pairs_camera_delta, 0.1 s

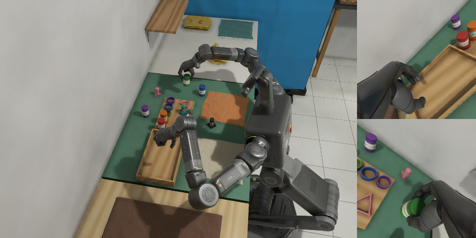R 49 -248 1940, 1 70 71, -96 -19 21, 33, tips 16 21 124, 24 69 126, 7 68 125, -10 43 56, -22 42 51. L -57 121 1512, 1 70 71, 92 27 -28, 38, tips 15 -21 124, 24 -73 125, 6 -74 125, -10 -41 66, -22 -39 59. Base. Camera 1327, -1 -71 -71

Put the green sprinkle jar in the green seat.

R: position x=-26 y=+31 z=-31 rotation rx=+0.0 ry=-0.7 rz=-0.7 grip=-15 thumb thumb_x=+1 thumb_y=+18 thumb_z=-4 index index_x=-2 index_y=-9 index_z=-3 middle middle_x=+0 middle_y=-8 middle_z=-3 ring ring_x=+0 ring_y=+0 ring_z=+0 little little_x=+0 little_y=+0 little_z=+0 | L: position x=+0 y=+0 z=+0 rotation rx=+0.1 ry=+0.0 rz=+0.0 grip=-1 thumb thumb_x=+0 thumb_y=+0 thumb_z=+0 index index_x=+0 index_y=+1 index_z=+0 ring ring_x=+0 ring_y=+0 ring_z=-1 little little_x=+0 little_y=+0 little_z=+0
